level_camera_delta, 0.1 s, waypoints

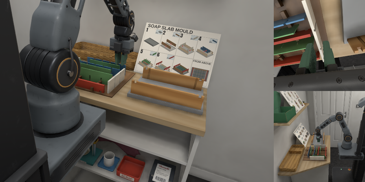R -43 288 842, 0 100 -1, 92 -1 -38, 17. Base. Camera 415, 5 46 89, 99 -11 0

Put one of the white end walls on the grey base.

R494502506501494501500 B500500500
